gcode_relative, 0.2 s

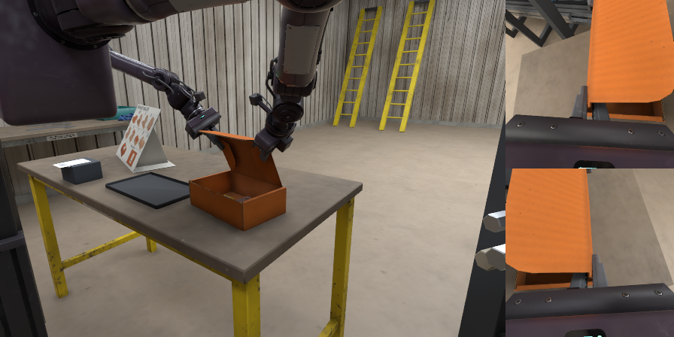R 497 -137 981, 30 64 -71, 92 2 40, 7. L 496 57 982, 30 -64 -71, -92 0 -40, 7. Base. Camera -81 -719 1181, 65 71 -28, 74 -68 -2

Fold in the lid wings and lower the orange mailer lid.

T1 G91 G1 X-13.3 Y0.2 Z-6.4 A-0.1 B-7.6 C-0.4 S0.2
T2 G91 G1 X-12.9 Y-0.3 Z-7.5 A-0.4 B-7.8 C0.2 S1.4
